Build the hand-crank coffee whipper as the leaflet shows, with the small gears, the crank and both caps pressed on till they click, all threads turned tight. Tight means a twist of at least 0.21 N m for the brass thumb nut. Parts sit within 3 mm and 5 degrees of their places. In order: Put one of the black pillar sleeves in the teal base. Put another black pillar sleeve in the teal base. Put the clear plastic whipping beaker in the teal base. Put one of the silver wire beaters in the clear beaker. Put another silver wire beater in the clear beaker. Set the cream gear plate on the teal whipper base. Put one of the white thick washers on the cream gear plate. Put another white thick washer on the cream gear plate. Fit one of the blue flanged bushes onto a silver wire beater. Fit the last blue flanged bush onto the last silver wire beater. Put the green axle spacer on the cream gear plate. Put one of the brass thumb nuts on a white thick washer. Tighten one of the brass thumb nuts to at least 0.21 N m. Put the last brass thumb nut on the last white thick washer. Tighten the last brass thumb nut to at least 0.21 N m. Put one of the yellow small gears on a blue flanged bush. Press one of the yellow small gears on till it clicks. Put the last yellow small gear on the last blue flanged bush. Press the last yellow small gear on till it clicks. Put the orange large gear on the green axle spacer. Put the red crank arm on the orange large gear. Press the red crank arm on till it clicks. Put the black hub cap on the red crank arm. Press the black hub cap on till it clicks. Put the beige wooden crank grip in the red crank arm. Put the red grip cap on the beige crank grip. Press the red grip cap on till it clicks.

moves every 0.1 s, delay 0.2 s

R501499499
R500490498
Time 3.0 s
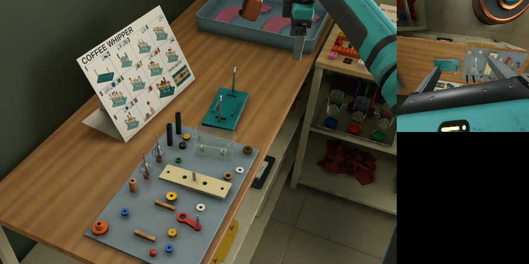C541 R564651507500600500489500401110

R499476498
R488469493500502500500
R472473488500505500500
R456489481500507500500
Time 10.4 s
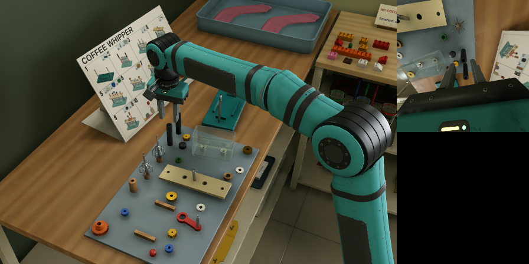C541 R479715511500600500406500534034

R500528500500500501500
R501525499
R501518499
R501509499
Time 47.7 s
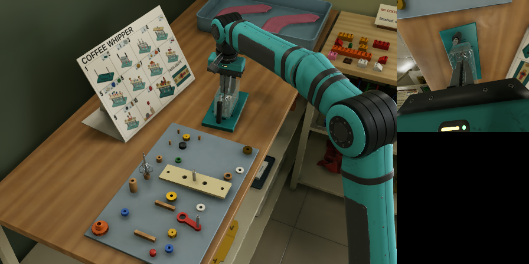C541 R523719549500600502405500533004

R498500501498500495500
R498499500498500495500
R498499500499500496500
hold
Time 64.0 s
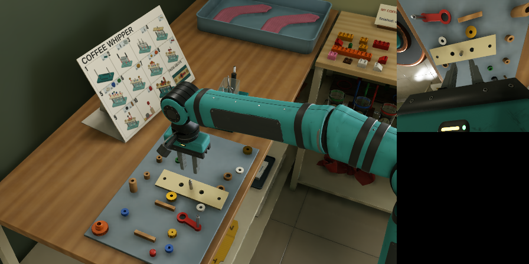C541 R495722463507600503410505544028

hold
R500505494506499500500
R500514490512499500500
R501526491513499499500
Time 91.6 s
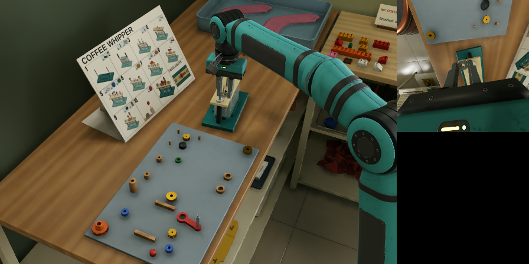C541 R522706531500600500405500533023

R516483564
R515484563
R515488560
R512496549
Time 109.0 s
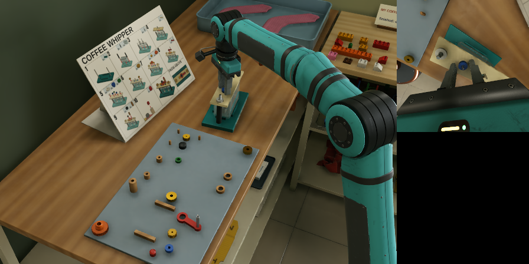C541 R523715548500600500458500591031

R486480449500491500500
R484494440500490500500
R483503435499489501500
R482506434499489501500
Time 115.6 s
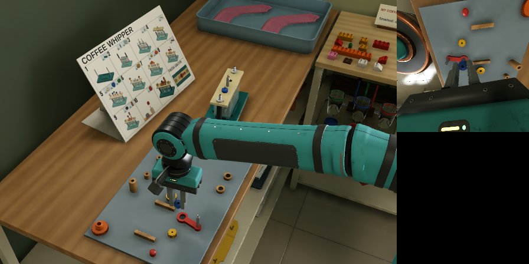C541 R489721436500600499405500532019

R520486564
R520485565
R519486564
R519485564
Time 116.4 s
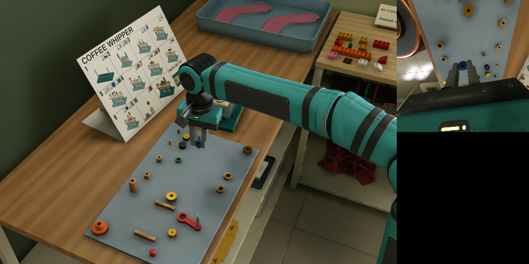C541 R502711481500600499405500533019

R519485564
R519485563
R519485563
R520485563
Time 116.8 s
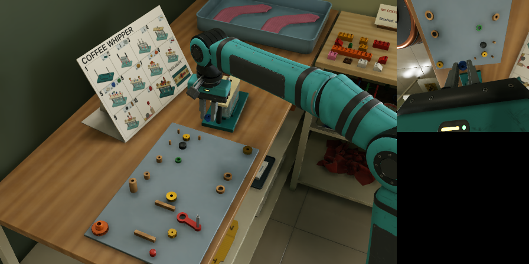C541 R509706503500600499405500533019

R520485563
R519485563
R519485563
R519485563
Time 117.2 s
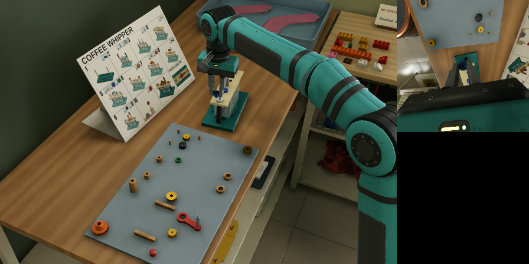C541 R516701526500600499405500533019

R520486562
R519487560
R516494551
R513502541
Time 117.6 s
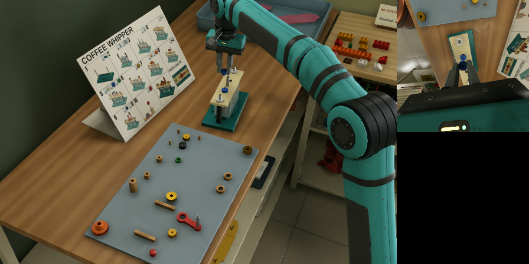C541 R522696548500600500405500533019

R509513527
R506521517
R503524509
R502522504
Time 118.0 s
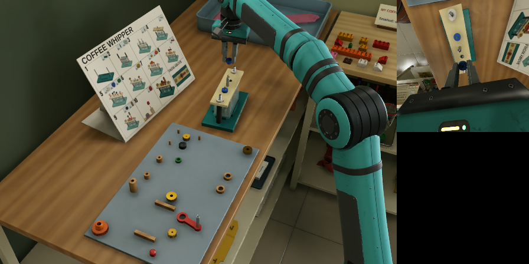C541 R527698562500600500405500533019

R501513500
hold
hold
hold
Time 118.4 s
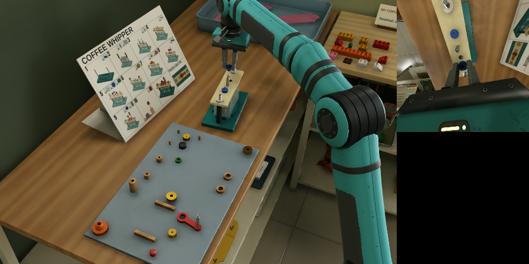C541 R527706564500600500405500533019

R501499499
hold
hold
hold
R502498498
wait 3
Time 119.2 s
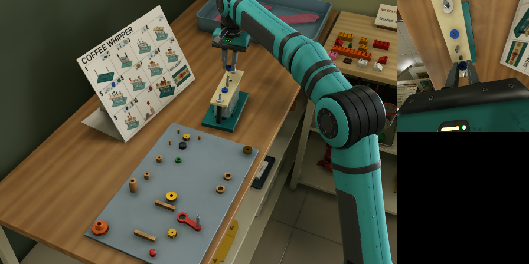C541 R527706564500600500405500533019

hold
R500502499
R501506499
R501510499
R501511499
R501511499
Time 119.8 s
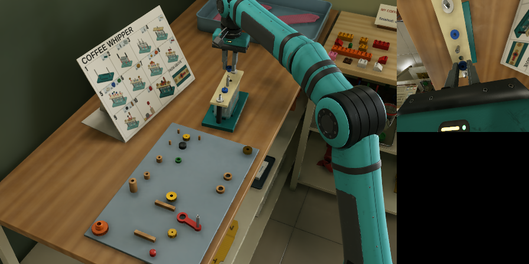C541 R527707564500600500405500533019

R501511498
R501511498
R501509499
R501505499
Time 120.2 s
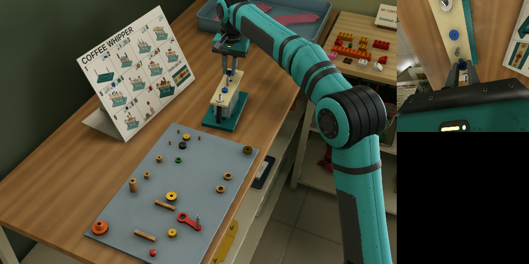C541 R527711564500600500405500533019

R501502499
hold
hold
R503499499
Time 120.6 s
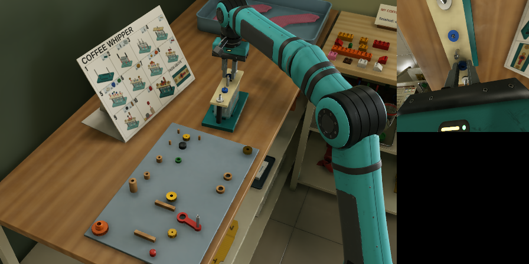C541 R527714564500600500405500533019

R505500499
hold
R503500499
R501502499
R501504499
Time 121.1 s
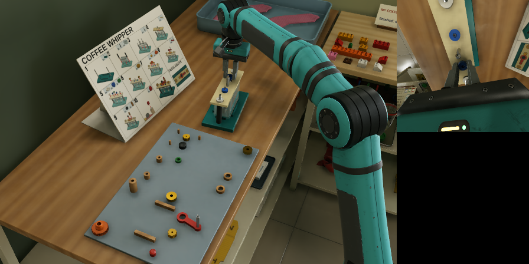C541 R528715564500600500405500533019

R501506499
R501505499
R501504499
hold
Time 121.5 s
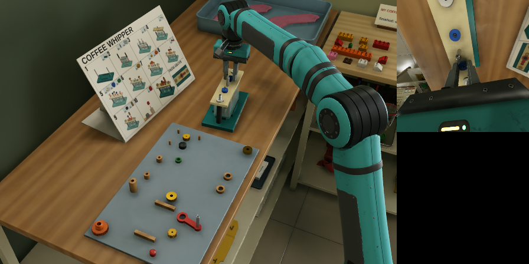C541 R528716564500600500405500533019

hold
R501503499500494500500
R501503499500487500500
R501503499500480500500
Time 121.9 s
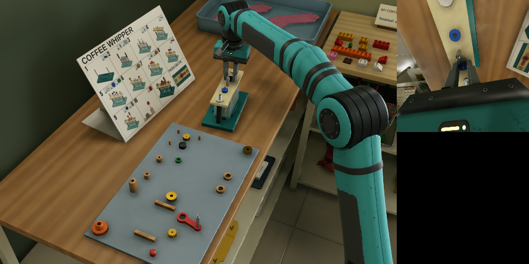C541 R528716564500600500405500532019

R501503499500477500500
R501502499500476500500
R501502499500476500500
R501501499500476500500
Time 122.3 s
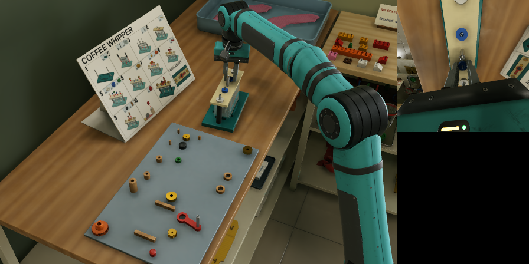C541 R528717564500600500401500510019

R501501499500476500500
R500501499500476500500
R500501499500476500500
R501501499500478500500
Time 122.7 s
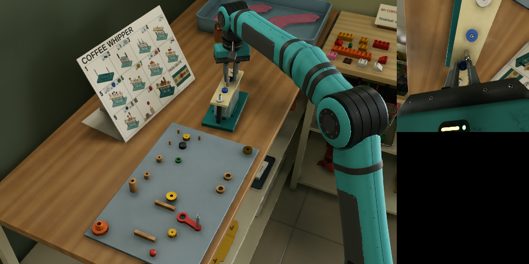C541 R529717564500600500402500482019

R501500499500482500500
R501498499500489501500
hold
hold
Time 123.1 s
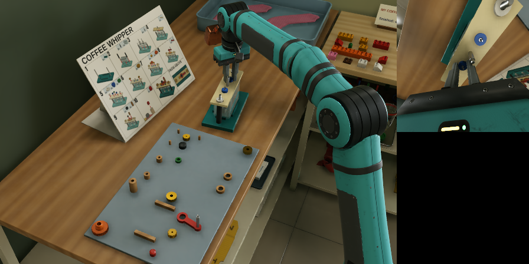C541 R528718564500600500409500458019

hold
R501498499500500500511
hold
hold
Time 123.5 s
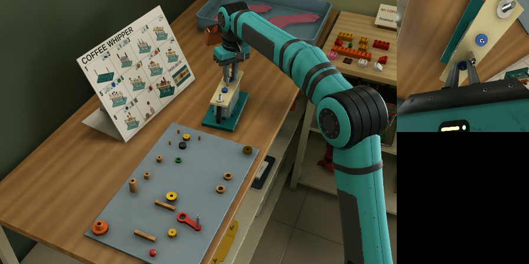C541 R528718564499600500410500456019

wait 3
R501485498
R501470498
R498454493
R494449486
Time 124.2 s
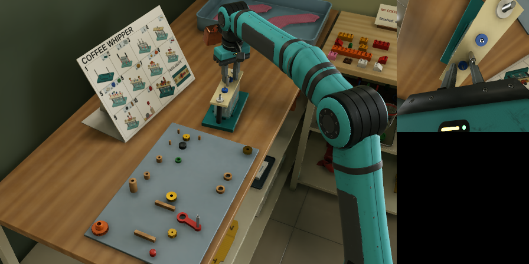C541 R528717564500600500410500456030

R487460476500505500500
R482476467500511500500
R476495458500516500500
R473506451500518500500
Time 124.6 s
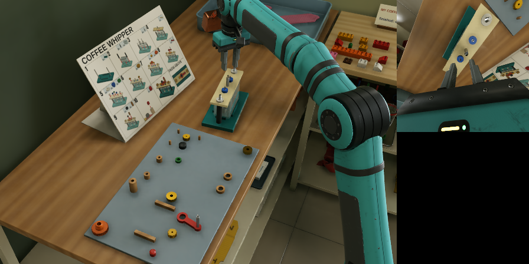C541 R526701560500600500410500457030

R470514446500517500500
R470516445500517500500
R470517445500517500500
R470517446500517500500
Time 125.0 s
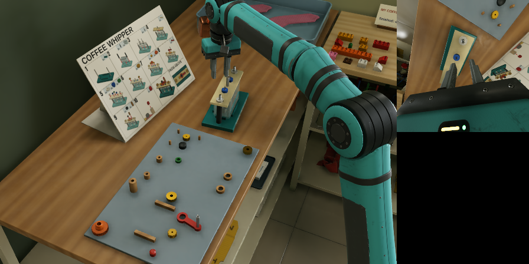C541 R517702544500600500403500476030

R470517446500517500500
R469517446500517501500
R470516445499517501500
R470516446499517501500
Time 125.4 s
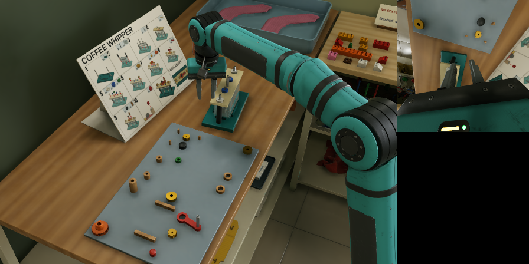C541 R506709526500600500400500496030

R471517447499517500500
R472519450500517500500
R476522457500515500500
R482526466500512501500
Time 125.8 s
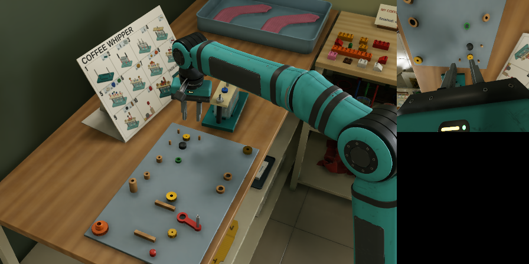C541 R495715507500600500402500517030

R488532476
R492535484
R496531491
R498524496500500500500
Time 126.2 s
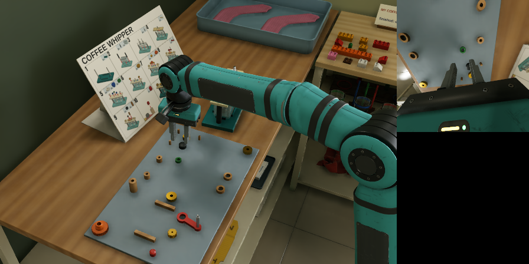C541 R487725494500600500405500533030

R501514498
hold
hold
hold
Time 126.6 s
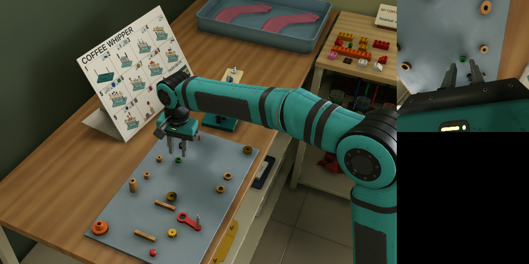C541 R486734492500600500406500533030

hold
R501507499
R501515499
R501520499
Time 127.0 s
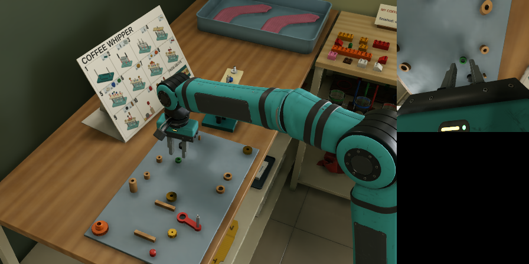C541 R486735492500600500406500533030

R500517499
R500509499
hold
hold
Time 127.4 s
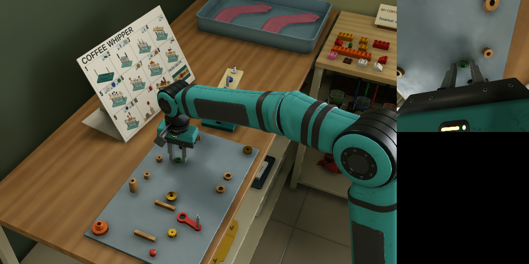C541 R486741492500600500406500533030

hold
R501499500500500500470
hold
hold
R501499499
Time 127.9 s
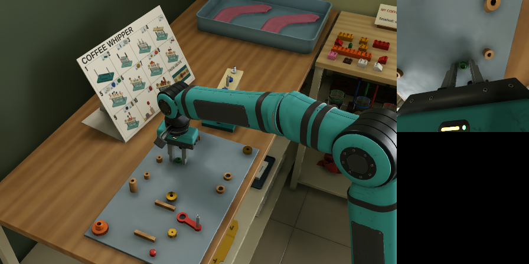C541 R486742492500600500406500533020

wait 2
R501485499
R502471502
R507455509
R513450519
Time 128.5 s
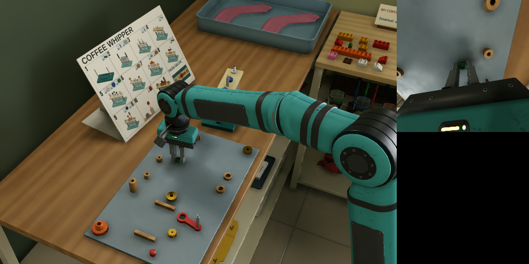C541 R486740492500600500406500533018

R521453531
R526461540
R530467546
R531470548
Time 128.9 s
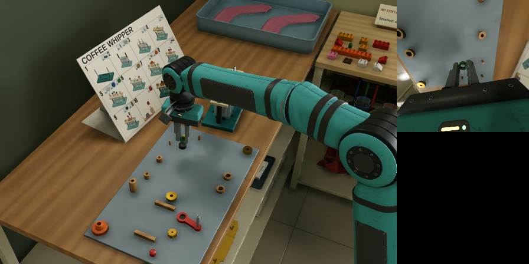C541 R491724500500600500406500533018

R531470548
R530471548
R530471548
R531471548
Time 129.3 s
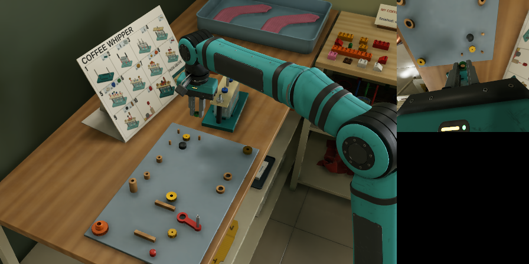C541 R501714517499600499406500533018

R531471548
R531472548
R531471548
R530473547
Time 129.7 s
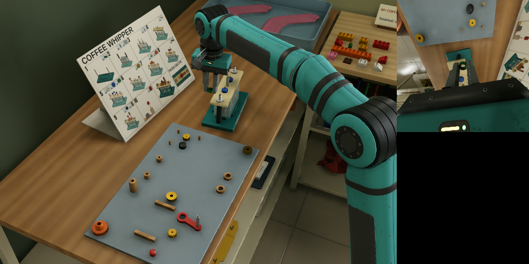C541 R512704534500600500406500533018

R527480542
R523492535
R517506524
R511517515
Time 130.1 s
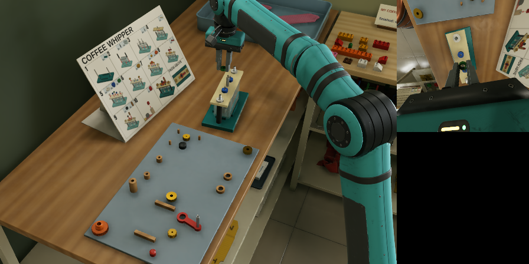C541 R522696550500600500406500533018

R506521507
R503520503
R502513500
R501505499
